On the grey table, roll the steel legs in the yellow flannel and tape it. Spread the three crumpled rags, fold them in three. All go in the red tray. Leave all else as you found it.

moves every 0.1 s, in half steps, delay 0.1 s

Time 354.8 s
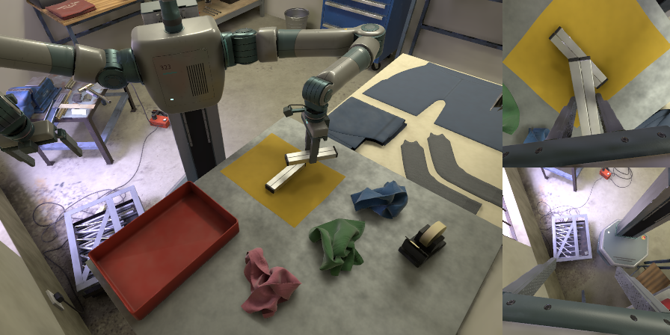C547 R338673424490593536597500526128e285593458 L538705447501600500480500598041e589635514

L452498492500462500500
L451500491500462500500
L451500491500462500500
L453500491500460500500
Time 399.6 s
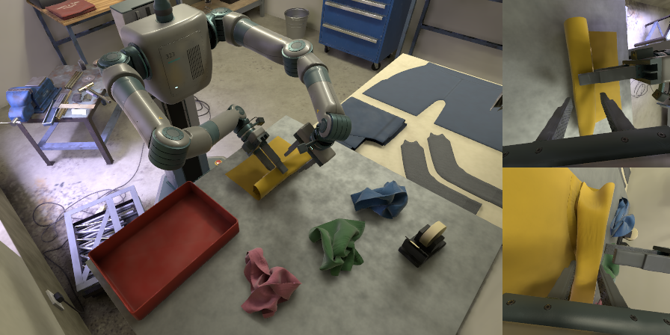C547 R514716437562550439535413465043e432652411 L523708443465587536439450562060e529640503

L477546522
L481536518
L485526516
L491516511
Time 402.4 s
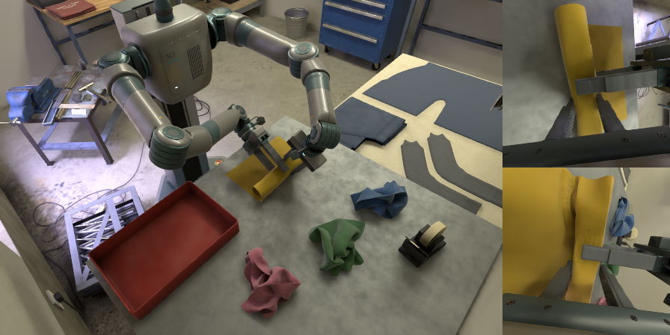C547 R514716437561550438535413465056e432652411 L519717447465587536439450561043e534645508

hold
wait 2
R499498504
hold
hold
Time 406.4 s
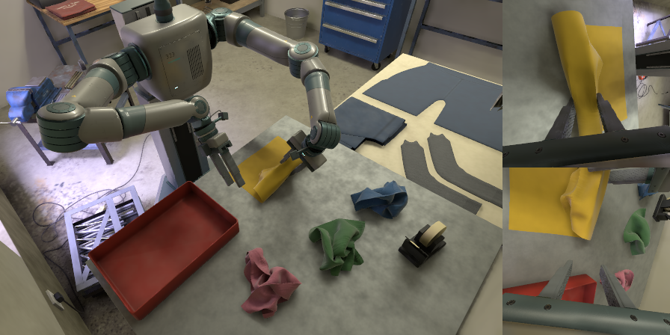C547 R475700414540582460558443442059e381619396 L519717447465587536439450562043e534645508

R504500498508502509500 L503498505492498494500
R505500497510500513500 L502500504489498488500
R505502497513500513500 L500502503483500483500
R507500495514500514500 L502504501479500481500e527470530
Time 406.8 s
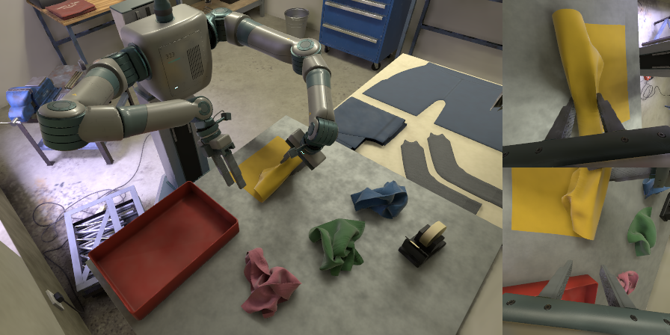C547 R476701413535587465562450439059e382617397 L519718447470591530436458564043e538643512

R507500495514500514500 L502504501476500478500
R507500495513500516500 L503506500478500477500
R505502497513500516500 L502508501476500476500
R505502497514500514500 L502508501476500476500
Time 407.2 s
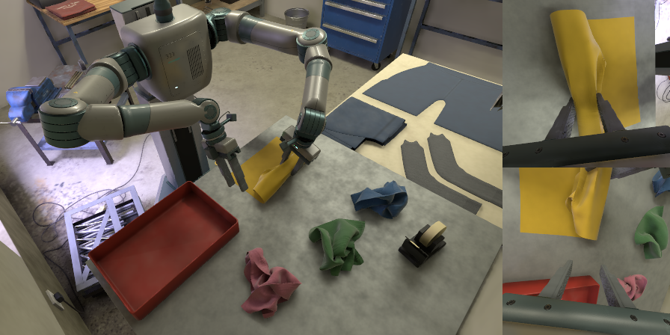C547 R477701412528592471565460435059e383616397 L519719447481596519432473568043e542638517

R505500497516500515500 L502506501476500476500
R505500497516500515500e525496504 L500506500478500480500
R505500497513500516500 L502506501481500482500
R507500495513500516500 L502504501486500486500
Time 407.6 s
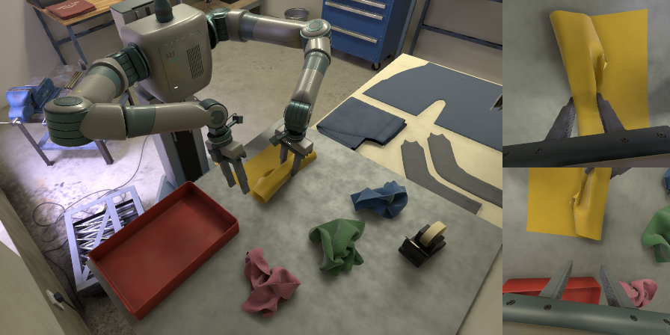C547 R478702411520596480568472432059e386616398 L520721447494600505429492570043e546633522

R507500495513500516500 L500502503492500491500
R507500495514500514500 L500500503495500493500
R507500495514500514500 L500498503495500493500
R505500497514500514500 L500496503490500490500
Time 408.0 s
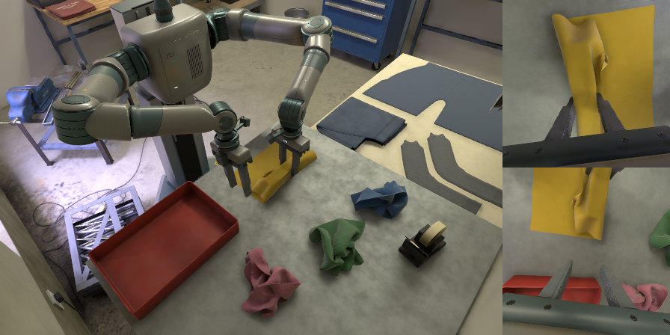C547 R479702410511599488570483430059e390616398 L520722447500600500429500571043e547631524

R505500497514500514500 L499494502486500486500
R505498497514500514500 L500492500481500482500
R505498497514500514500 L500492500479500478500
R504498495513500516503 L502492501476500476500
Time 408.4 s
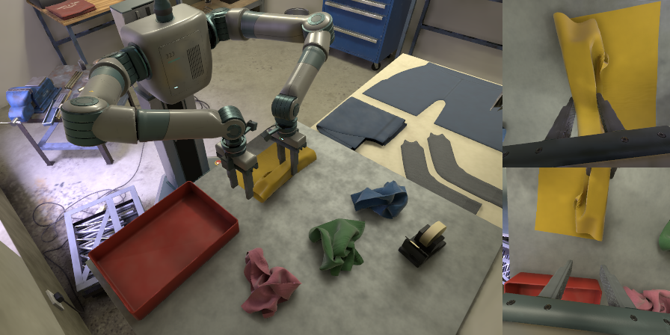C547 R480702409503600497571495429059e395617399 L520721447508599492430511570043e548629526

R504500495513500516500 L502490501474500474500
R505498497513500516500 L502490501474500474500
R507498495514500514500 L500490503474500474500
R507498495514502514500 L499488502474500474500
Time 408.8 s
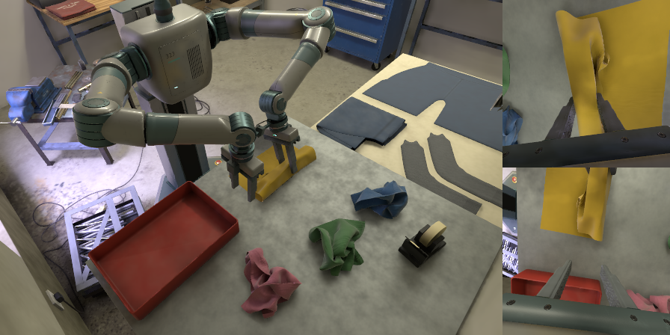C547 R481702408494600505570508429062e400619399 L520720446522595478433531567043e549625528

R505498497514500514500 L499488502474500474500e495490496
R505498497513500516500e550514514 L499488502474500474500
R505496497513500516500 L499488502474500474500
R504498495513500516500 L499488502474500474500
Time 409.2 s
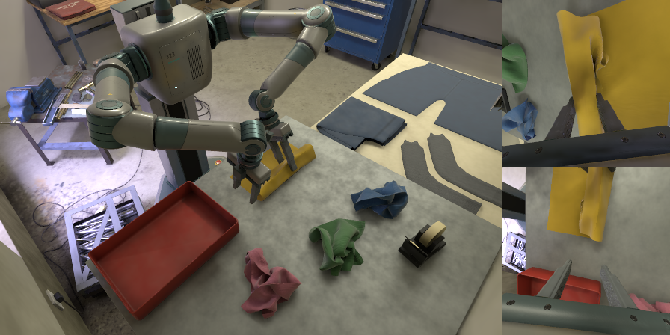C547 R482702406486598514569520431062e406621401 L520719446536586464439550561043e548624528

R505498497514500514500 L499488502474500474500
R504498495514500514500 L499488502474500474500
R507496495514500514500 L499488502474500474500
R505496497513500516500 L499488502474500474500
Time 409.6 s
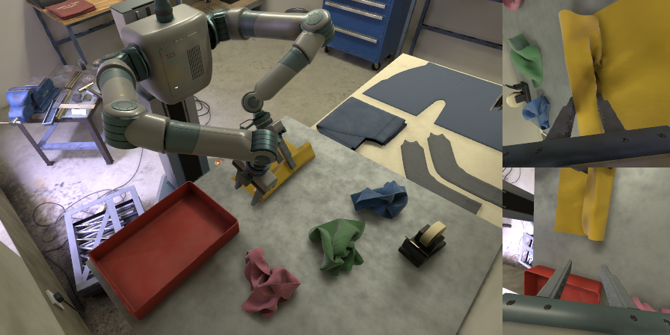C547 R483702405477594523567533433062e415625404 L521717446549572451449569551043e547627524

R505498497513500516500 L497488503476500476500
R505496497513500516500 L497490503478500477500e486526473
R504496495513500513500 L497490503479500481500
R504496498511500512500 L499492502483500483500
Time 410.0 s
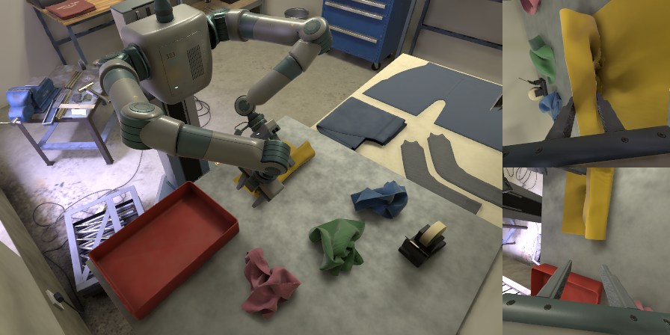C547 R484702404469590530564543436062e422628406 L521716446557560443458580542043e545631521

R501496498508500509500 L497494503487500487500
R502496501507500508500 L497494503490500490500
hold
hold
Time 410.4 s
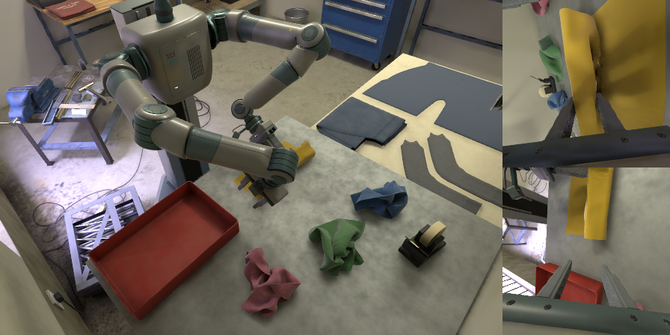C547 R485702403465587535561550438062e428631409 L520716446560551439464586537043e543634518

hold
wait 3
L500494500
hold
R497498503
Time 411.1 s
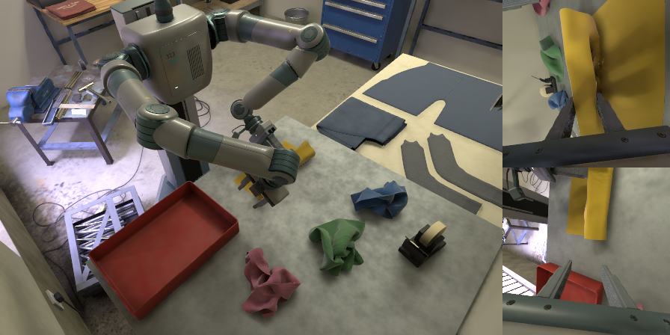C547 R485702403464586535561550439062e429632410 L520716446561551439465586536043e543635518

hold
L499494504
hold
hold
hold
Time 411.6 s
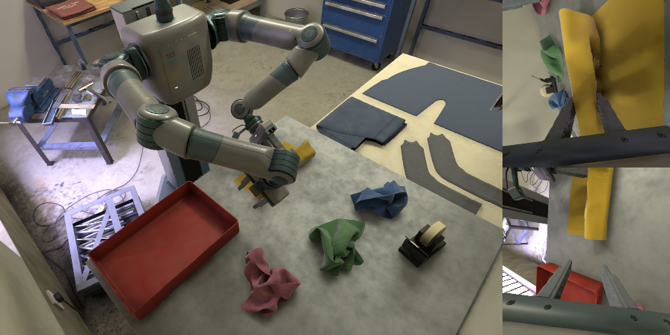C547 R485702403464586535561550439062e429632410 L521716446561551439465586536043e543635518

R507498511 L499496502
R515498520500500500503
R529498534
R539498544
R544500551
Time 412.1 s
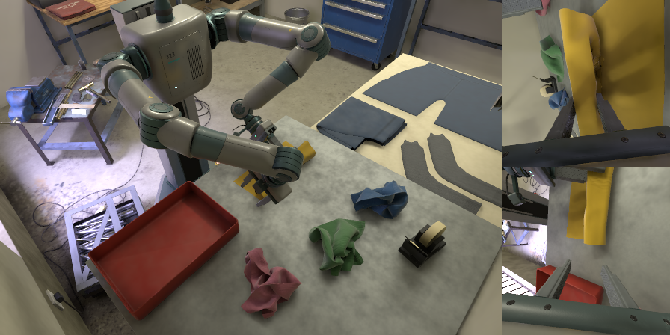C547 R488702406464586535561550439065e431632411 L521716446561551439465586536043e543635518

R547500553
R547500553
R547498553500500497503
R546498555
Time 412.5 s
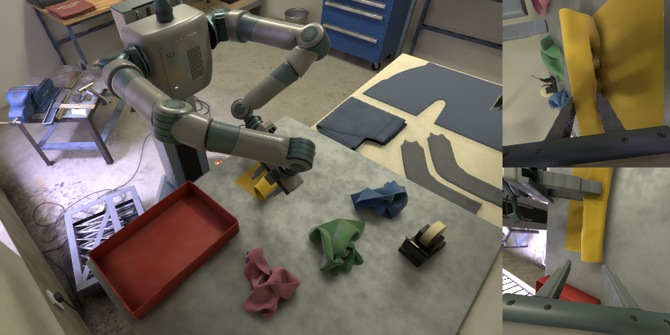C547 R497702415464586535561550439068e440634417 L521716446561551439465586536043e543635518

R546498555
R547500553
R546500552
R546500552
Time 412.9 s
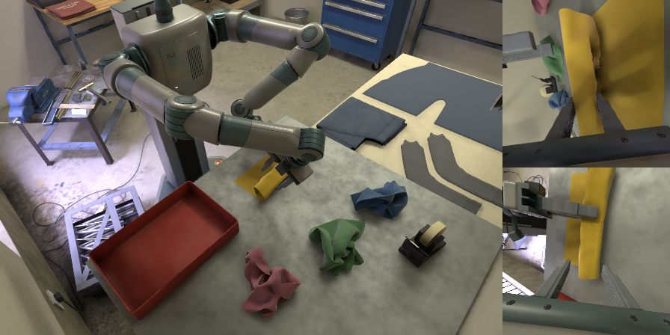C547 R506702424465587535561550439068e447635423 L521716446561551439465586536043e543635518

R546500552500500500503
R543502552
R537506550
R522516546
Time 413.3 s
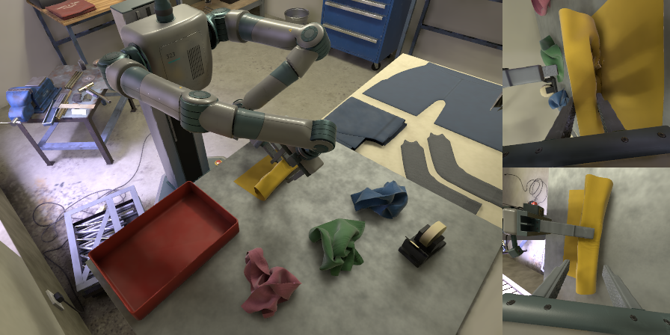C547 R514703432464587535561550439071e455637431 L521716446561551439464586536043e543635518

R507528539e513512516
R491542534
R480550528
R477550525
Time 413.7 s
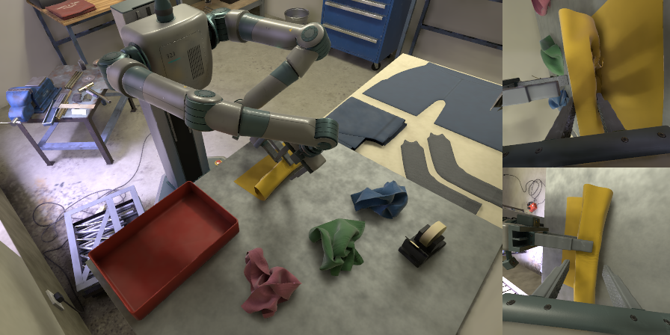C547 R514709438464587535561550439071e455638431 L521716446561551439465586536043e543634518

R477546522
R481538518
R484528513
R488514508
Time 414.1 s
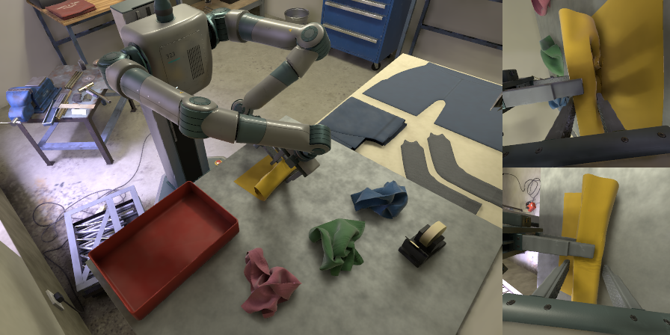C547 R512716440464587535561550439071e452640428 L521716446561551439465586536043e543635518

R493504505
hold
hold
R496498502501500498489
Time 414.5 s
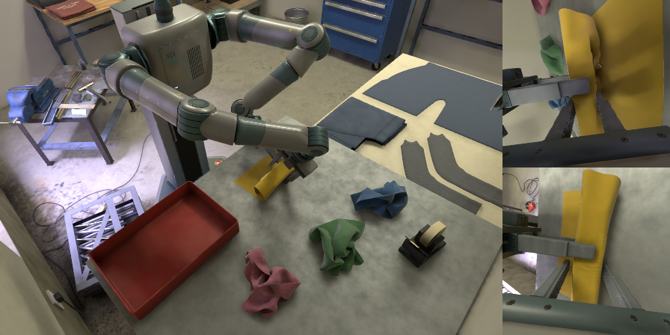C547 R511717441465587535561550439071e451641427 L521716446561551439465586536043e543635518

R496498502501500498480
R496496502
R495496503
hold
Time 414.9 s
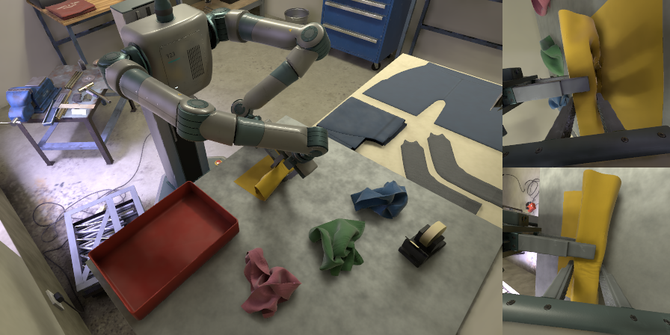C547 R511717441465587536561550439051e451641426 L521716446561551439465586536043e543635518

hold
hold
R499498502500500500490
hold
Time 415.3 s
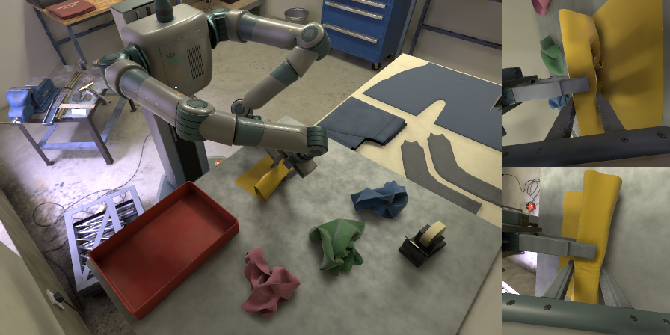C547 R511717441465587536561550439048e450641426 L521716446561551439465586536043e543634518

R497496503
hold
R495496503500500500490
R496496502500500500490
